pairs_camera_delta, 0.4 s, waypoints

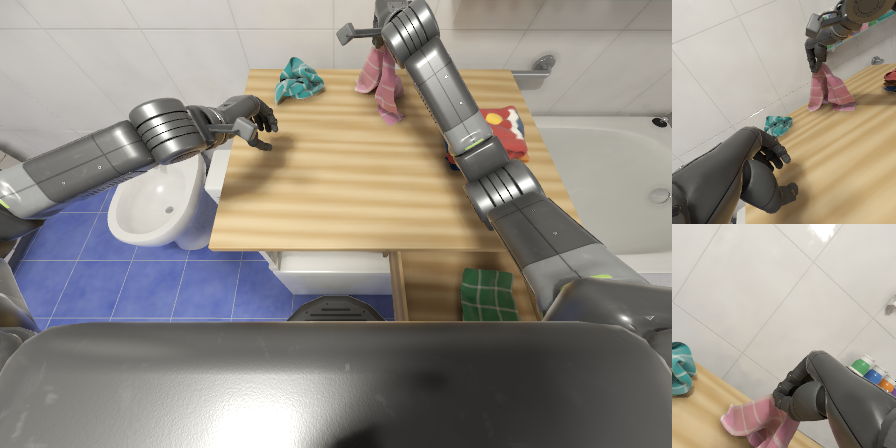R 98 -428 576, -1 -12 99, -2 -99 -12, 0, tips 14 42 125, 22 49 125, 4 48 126, -13 47 121, -28 49 109. L -145 -190 538, 28 19 94, -15 98 -15, 28, tips 15 -25 125, 21 -68 126, 4 -68 125, -12 -68 121, -27 -71 109. Base. Head 0 62. Camera 1352, 0 -43 -91

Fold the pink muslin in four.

R: position x=+1 y=-4 z=-27 rotation rx=-1.5 ry=+0.4 rz=+0.7 thumb thumb_x=+2 thumb_y=+13 thumb_z=-5 index index_x=-1 index_y=-6 index_z=-3 middle middle_x=+0 middle_y=-4 middle_z=-3 ring ring_x=+0 ring_y=+1 ring_z=+0 little little_x=+0 little_y=+0 little_z=+0 | L: position x=+4 y=-3 z=-7 rotation rx=-3.1 ry=+0.6 rz=-9.3 thumb thumb_x=+0 thumb_y=+0 thumb_z=+0 index index_x=+0 index_y=+0 index_z=+0 middle middle_x=+0 middle_y=+0 middle_z=+0 ring ring_x=+0 ring_y=+0 ring_z=+0 little little_x=+0 little_y=+0 little_z=+0 | base forward=+0 left=+0 turn_left=+0.0
